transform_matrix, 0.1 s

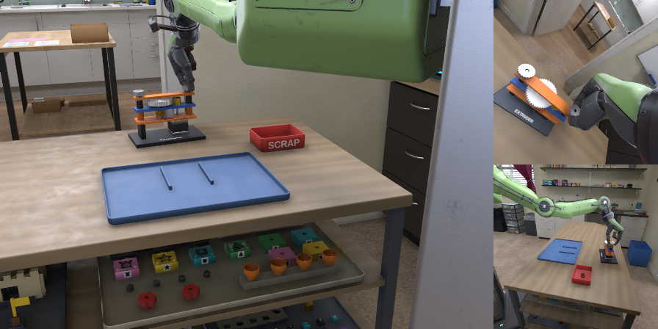R 647 -498 989, -20 -12 -97, 84 -53 -11, 11, tips 14 29 124, 16 66 125, 6 45 63, -10 42 56. Base. Camera -135 445 1245, 51 -78 -36, -84 -54 -1
matrix: 0.502 0.841 -0.203 0.647 0.840 -0.530 -0.119 -0.498 -0.207 -0.111 -0.972 0.989; gripper: 0.011; thumb: 0.014 0.029 0.124; index: 0.016 0.066 0.125; middle: 0.006 0.045 0.063; ring: -0.010 0.042 0.056
base: 0.000 0.000 0.000

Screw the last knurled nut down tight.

matrix: 0.798 0.597 -0.079 0.646 0.602 -0.795 0.075 -0.500 -0.018 -0.108 -0.994 0.989; gripper: 0.000; thumb: 0.017 0.034 0.123; index: 0.016 0.063 0.124; ring: -0.010 0.044 0.056
